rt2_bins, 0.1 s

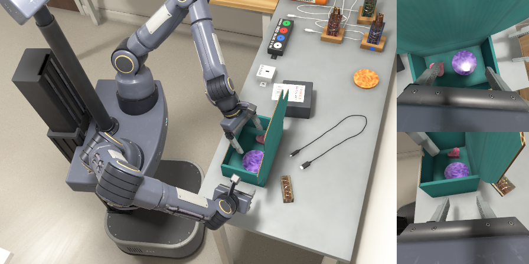R 490 -214 904, 24 69 -69, 95 -32 1, 59. L 502 -50 950, 39 -25 -89, -53 -85 1, 100. Base. Camera 600 -796 2178, -19 52 -83, 98 13 -14

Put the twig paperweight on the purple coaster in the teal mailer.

0 143 124 125 127 129 140 118 129 139 138 126 126 114 22 128 128 128
